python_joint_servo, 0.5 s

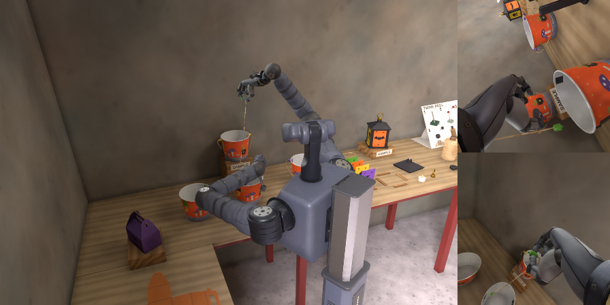R joints 113 35 -51 77 65 -98 42, 598 -215 593, 30 19 -93, 95 -7 30, 1, tips 18 34 106, 18 56 108, 6 45 63, -10 43 55, -22 42 50. L joints 82 1 -89 94 18 -48 -5, 559 -226 235, 91 -13 -39, 14 99 0, 20, tips 17 -23 107, 17 -71 108, 6 -44 74, -10 -40 66, -21 -39 59. Torso joints 648. Base. Camera -526 875 1063, 68 -59 -43, -68 -73 -7
right.servo_j([1.972, 0.604, -0.894, 1.349, 1.138, -1.706, 0.727])
right.gripper.move(0.001)
right.move_thumb(0.018, 0.034, 0.106)
right.move_index(0.018, 0.056, 0.108)
right.move_middle(0.006, 0.045, 0.063)
right.move_ring(-0.010, 0.043, 0.055)
right.move_little(-0.022, 0.042, 0.050)
left.servo_j([1.426, 0.025, -1.555, 1.645, 0.309, -0.846, -0.081])
left.gripper.move(0.020)
left.move_thumb(0.017, -0.023, 0.107)
left.move_index(0.017, -0.071, 0.108)
left.move_middle(0.006, -0.044, 0.074)
left.move_ring(-0.010, -0.040, 0.066)
left.move_little(-0.021, -0.039, 0.059)
torso.move(0.648)
base.move(0.000, 0.000, 0.000)

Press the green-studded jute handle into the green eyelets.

right.gripper.move(0.000)
right.move_thumb(0.019, 0.042, 0.103)
right.move_index(0.020, 0.049, 0.104)
right.move_ring(-0.011, 0.043, 0.056)
left.servo_j([1.410, 0.016, -1.560, 1.603, 0.296, -0.811, -0.086])
left.gripper.move(0.019)
left.move_middle(0.006, -0.044, 0.075)
left.move_little(-0.022, -0.040, 0.058)
